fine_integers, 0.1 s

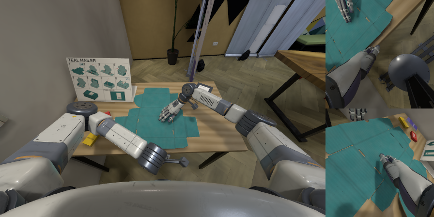R 532 -87 784, 0 -16 -99, -29 95 -15, 31, tips 55 104 74, 27 143 97, 5 156 99, -17 145 98, -40 123 85. L 202 17 824, -49 4 -87, -87 7 50, 30, tips 55 -104 75, 27 -144 97, 4 -154 101, -18 -144 98, -40 -123 85. Base. Head 0 52. Camera 123 0 1400, 62 0 -79, 0 -100 0
53215,-8694,78409,4498,-30720,2459,3085,5543,10361,7448,2664,14332,9695,492,15558,9911,-1748,14461,9765,-4001,12271,8538,20229,1668,82382,18551,-20175,-5366,2998,5539,-10365,7461,2687,-14351,9673,402,-15373,10133,-1804,-14432,9791,-4001,-12273,8535,0,0,0,5,9069

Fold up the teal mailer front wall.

52685,-9529,76567,4953,-30299,4258,1574,5544,10358,7450,2655,14329,9701,1368,12387,12382,-1808,14392,9837,-4002,12229,8498,21372,1655,81625,18860,-20548,-4760,3004,5547,-10361,7462,2652,-14385,9655,402,-15440,10079,-1754,-14506,9733,-4006,-12261,8551,1,-8,-2,9,9068
